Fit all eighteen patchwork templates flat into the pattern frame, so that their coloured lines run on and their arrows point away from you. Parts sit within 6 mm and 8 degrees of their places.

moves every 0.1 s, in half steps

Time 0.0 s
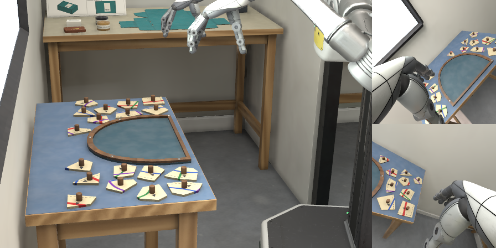C522 R500615737500600500400500508104t509490633i525612635m507613635r489613631e531558822 L523597620500600500600500492103t509510633i525388635m506387635r489387631e613598587

R502498502 L502498502
B503500504
B509502515
B518504529
B527506543
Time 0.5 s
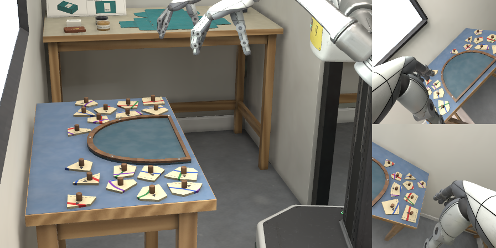C522 R497615731500600500400500504104t509490633i525612635m507613635r489613631e524558817 L525596615500600500600500496103t509510633i525388635m506387635r489387631e616597586

B536508556
B542511567
B546512574
B548513577
B548513577
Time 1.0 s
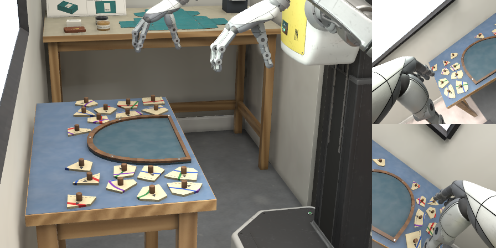C522 R480616688500600500403500477104t509490633i525612635m507613635r489613631e488558783 L537597582500600500597500523103t509510633i525388635m506387635r489387631e631598579

B546512575
B542511569
B538509560
B530507548
B522505535
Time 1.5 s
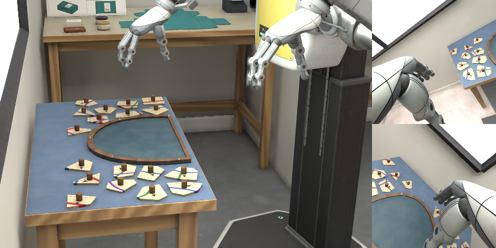C522 R476616650500600501410500457104t509490633i525612635m507613635r489613631e462558742 L554597559500600500590500543103t509510633i525388635m506387635r489387631e648598577

B512503519
hold
hold
hold
hold
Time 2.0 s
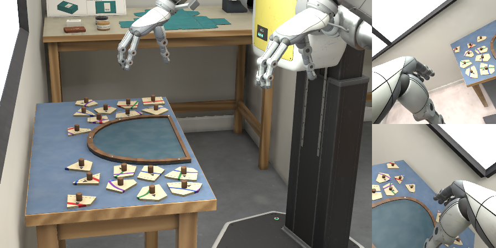C522 R476615647500600500411500455104t509490633i525612635m507613635r489613631e459558736 L556597558500600500589500545103t509510633i525388635m506387635r489387631e650598577

hold
hold
hold
hold
hold
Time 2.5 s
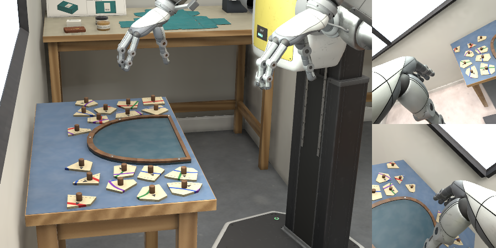C522 R476615647500600500411500455104t509490633i525612635m507613635r489613631e459558736 L556597558500600500589500545103t509510633i525388635m506387635r489387631e650598577

Lr500509501
Lr499540495
Li501500500r500566467
Lr500556446
Lr502528451
